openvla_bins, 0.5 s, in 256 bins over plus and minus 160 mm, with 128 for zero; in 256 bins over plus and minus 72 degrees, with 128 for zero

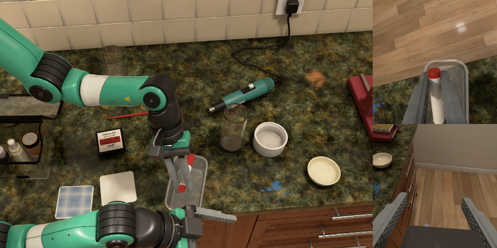R 90 227 800, 84 25 48, 9 81 -57, 80. L -7 144 950, 21 85 48, -96 9 25, 16. Base. Camera 1896, 0 -57 -82

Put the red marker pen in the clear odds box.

128 128 128 128 128 128 255 128 152 162 128 128 128 2 128 128 128
